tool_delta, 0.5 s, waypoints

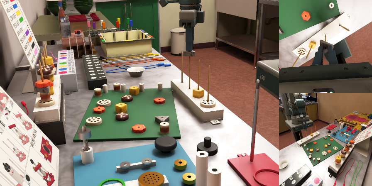R 154 237 1055, 0 100 0, 31 0 95, 13. Base. Camera 422, -2 35 94, 100 5 0

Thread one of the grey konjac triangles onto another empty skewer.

R500500528 B500500500
